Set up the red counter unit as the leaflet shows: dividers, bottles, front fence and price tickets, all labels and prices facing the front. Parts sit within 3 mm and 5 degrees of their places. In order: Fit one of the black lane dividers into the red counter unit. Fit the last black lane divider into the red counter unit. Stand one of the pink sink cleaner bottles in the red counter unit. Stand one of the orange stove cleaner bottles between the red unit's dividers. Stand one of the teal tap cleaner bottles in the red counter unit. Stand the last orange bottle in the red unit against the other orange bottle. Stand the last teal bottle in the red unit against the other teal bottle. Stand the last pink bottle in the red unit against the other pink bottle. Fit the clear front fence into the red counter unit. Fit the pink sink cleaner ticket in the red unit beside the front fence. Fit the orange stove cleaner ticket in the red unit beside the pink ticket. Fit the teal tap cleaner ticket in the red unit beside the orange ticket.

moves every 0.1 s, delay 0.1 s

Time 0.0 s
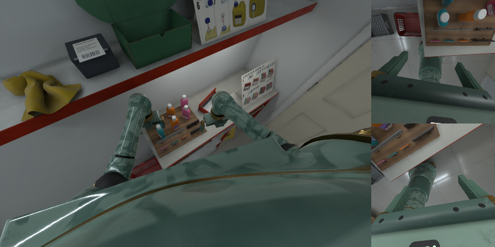C561 R537651327501600500596499529110e586603275 L455649323499600500595501530110e444604252 E483561

hold
R500502500 L500502500
R500507500e507502506 L500507500e500507500
R500513499e512506511 L500513499e501515500
R500519499e511511511 L500520499e500520499
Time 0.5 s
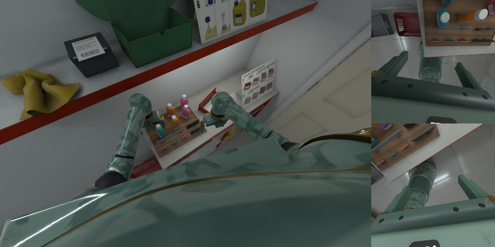C561 R537651327501600500596499529110e587601276 L455649323499600500595501530110e444603252 E483561

R500524500e509513509 L500524500e498521500
R500526500e508514508 L500525500e498521500
R500522499e507514507 L500522500e500521500
R500519499e505515506 L500519500e500521500
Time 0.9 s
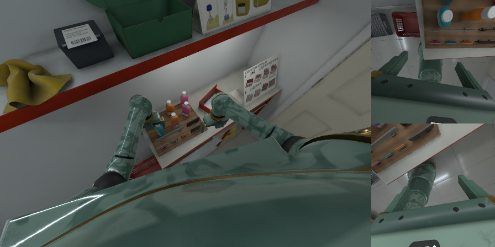C561 R537653327501600500596499528110e591598279 L455651323499600500595501530110e443603252 E483561

R500520500e505515506 L500520499e500521500
R500520500e505515506 L500521499e500521500
R500520500e505515506 L500521500e500521500
R500520499e505515507 L500520500e500521500
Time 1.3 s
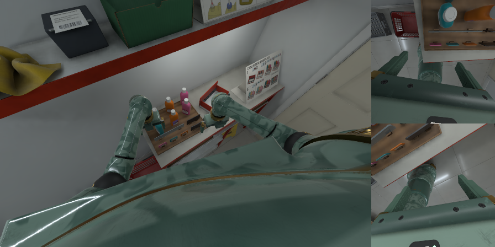C561 R537652327501600501596499529110e593595282 L455651323499600500595501530110e443603252 E483561

R500520499e505515507 L500520500e500521500
R500520500e505514508 L500520500e500521500
R500518500e505512509 L500517500e502521500
R500512499e506509510 L500512500e503519500
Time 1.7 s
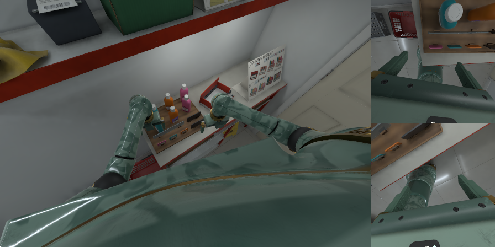C561 R537652327501600501596499529110e596592285 L455650322499600500595501530110e443603252 E483561

R500505499e505501509
hold
hold
hold
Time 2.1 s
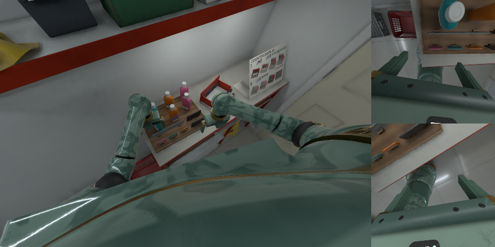C561 R537651326501600501596499529110e598590288 L455649322499600500595501530110e444604252 E483561

R500500500
hold
Le493500501
Le485500502
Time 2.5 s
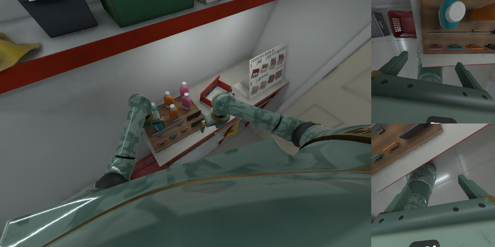C561 R537651326500600501596499529110e598590288 L455649322499600500595501530110e444604252 E483561

L500500499e484499503
hold
hold
hold
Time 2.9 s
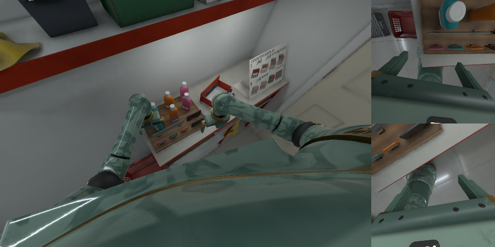C561 R537651326500600501596499529110e598590288 L455649322499600500595501530110e439604253 E483561

hold
B502497499
B505490496
B508483493
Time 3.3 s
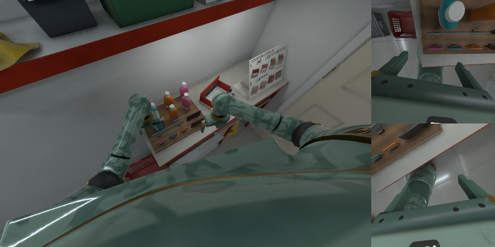C561 R537651327501600501596499529110e598590288 L455649323499600500595501530110e439604253 E483561

B511477490
B515470488
B518464486
B520459484
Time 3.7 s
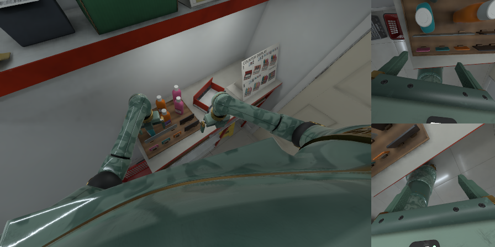C561 R537651327501600501596499529110e598590288 L455649322499600500595501530110e440604253 E483561

B522454481
B524449479
B526445478
B528442477
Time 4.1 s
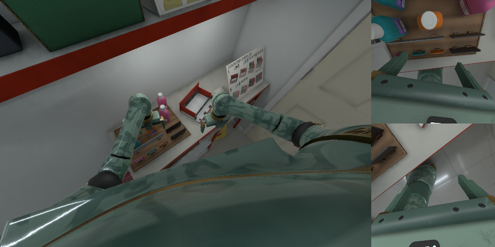C561 R537651327501600501596499529110e598590288 L455649322499600500595501530110e439604253 E483561

B529440476
B529438475
B530437474
B530437474
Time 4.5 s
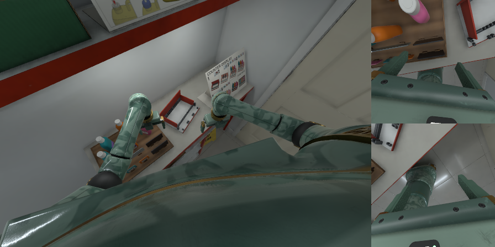C561 R537651326501600501596499529110e595590286 L455649322499600500595501530110e436604249 E483561

B530438475
B529439476
B528441476
B527444477
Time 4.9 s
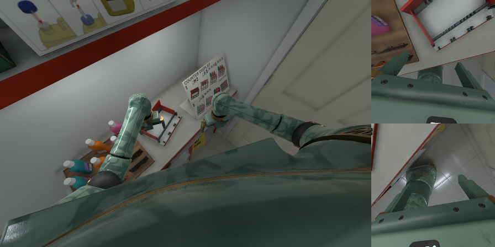C561 R537651326500600501596499529110e595590286 L455649322499600500595501530110e436604249 E483561

B525447479
B523452481
B521457482
B518462484
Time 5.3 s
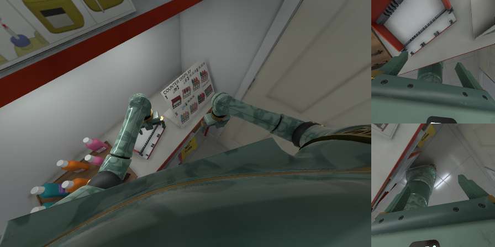C561 R537651326500600500596500529110e595590286 L455649322499600500595501530110e437604250 E483561

B515468487
B513475490
B510481492
B506487495
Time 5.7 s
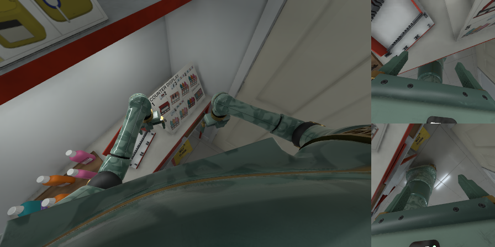C561 R537651326500600500596500529110e596590287 L455649322499600500595501530110e438604251 E483561

hold
hold
hold
hold
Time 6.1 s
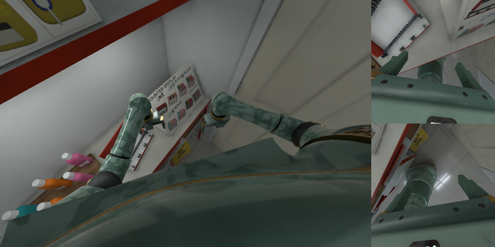C561 R537651327500600501596499529110e598590288 L455649322499600500595501530110e439604253 E483561

hold
hold
hold
hold
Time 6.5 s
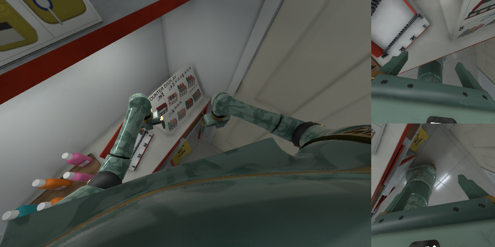C561 R537651326500600501596499529110e597590288 L455649322499600500595501530110e439604252 E483561

hold
E511499
E535496
E566492
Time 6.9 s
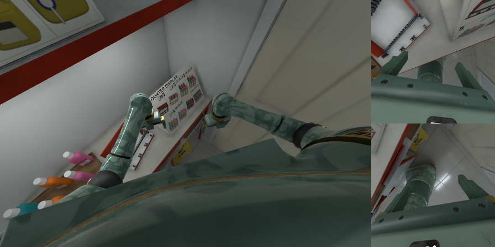C561 R539651325500600501596499526110e599590286 L457649323499600500596501528110e440604254 E484561

E598487
E625484
E643482
E650481
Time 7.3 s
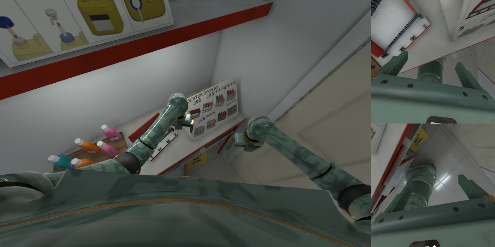C558 R574652300501600500599499484110e612591238 L499650332499600500599501485110e454605276 E509557

E647481
E633483
E610486
E578490
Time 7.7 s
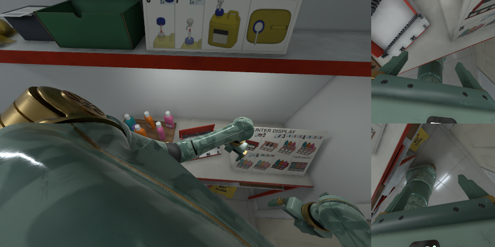C553 R600653242501600500570499429110e595593170 L557651312500600501571501430110e489606293 E545553

E544495
hold
hold
hold
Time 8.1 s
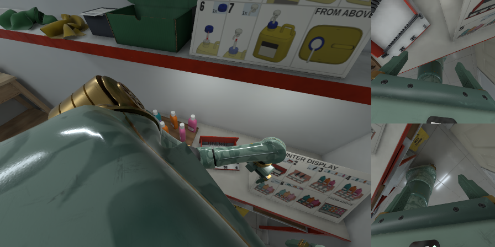C552 R600654221501600500554499416110e580593151 L573652298500600501556501417110e502607294 E557551

hold
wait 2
L494501502500501500460
L487502505500502500460
L476504510500505500460
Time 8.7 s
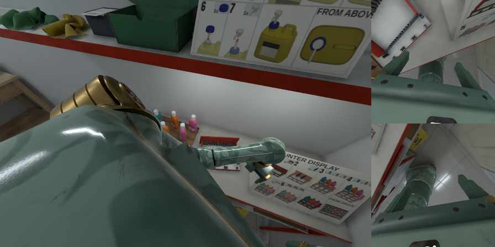C552 R600654220501600500554499416110e580593151 L571652299500600501554501416090e501607294 E557551

L466507514500508500460
L458509517500510500462
L454510519500512500500
L453510519500514500500
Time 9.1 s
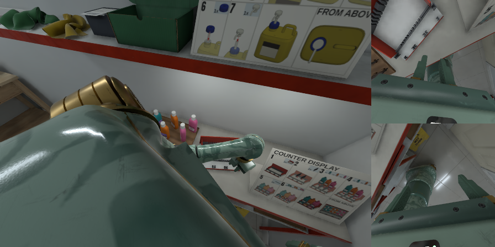C552 R600654220501600500554499416110e580593151 L556655305500600501543501410028e487611297 E557551

L454510519500514501500
L454511520499515501500
L454511521499516500500
L455511521500517500500
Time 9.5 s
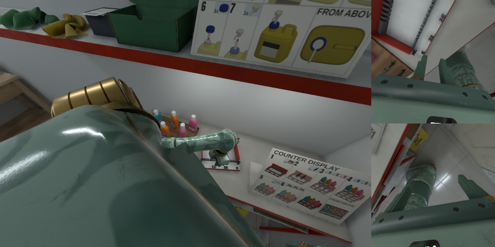C552 R600654220501600500554500416110e580593151 L536660314500600500521500402028e466611306 E557551

L455512520500517500500
L454513520500516500500
L454514519500516500500
L455514518500516501500
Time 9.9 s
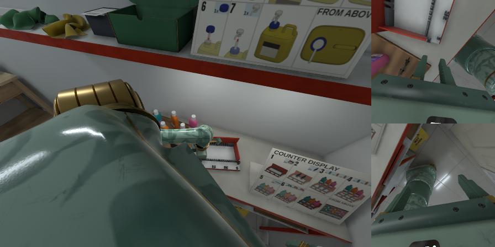C552 R600654220501600500554499416110e580593151 L513666323500600500493500400028e441602317 E557551

L455515517500515501500
L454515516500514500500
L454515515500513500500
L457514514500511500500
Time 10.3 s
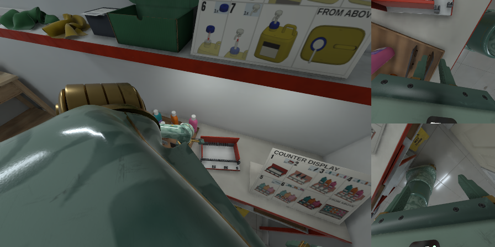C552 R600654220501600500554499416110e580593151 L496672330500600500473500404028e430593321 E557551

L462512511500508500500e479480502
L472509508500506500500
L483506504
L493502502500501500500
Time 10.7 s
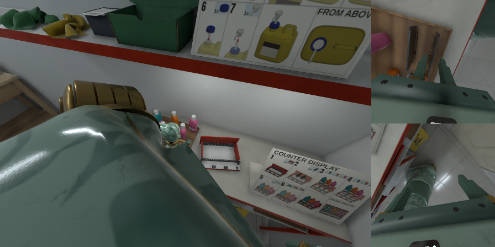C552 R600654220501600500554499416110e580593151 L481677334500600500462500407028e421584323 E557551

hold
L500500500
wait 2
L502503499
L504508499501500500500
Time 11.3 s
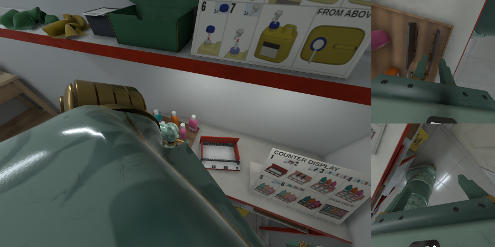C552 R600654220501600500554499416110e580593151 L480677334500600500462500408028e420583323 E557551

L503514500
L501518500501501501500
L501515499
L500510500500500500472
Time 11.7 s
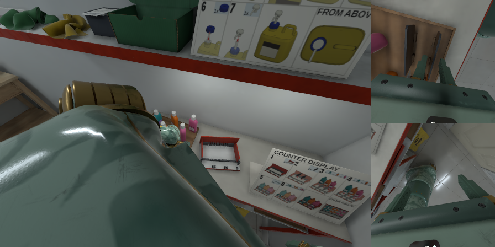C552 R600654220501600500554499416110e580593151 L481683334499600501461500408028e423588321 E557551

L500505500
hold
hold
L500500500
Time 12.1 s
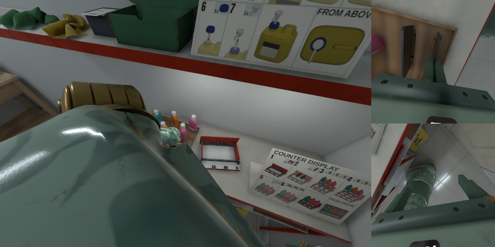C552 R600654220501600500554499416110e580593151 L481685335499600501461500408003e424589320 E557551

L500494500
L501487500500499500500
L505481501500496500500
L513477503500491500500
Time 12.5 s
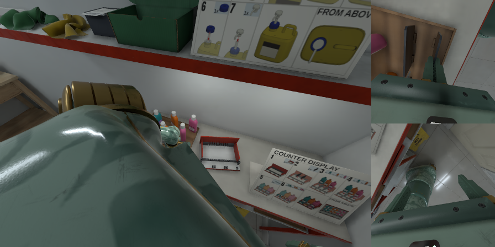C552 R600654220501600500554499416110e580593151 L482682334499600501463500407003e423588321 E557551

L525473505500484500500
L536471506500477500500
L544473504500470500500e526522497
L549476501500465500500
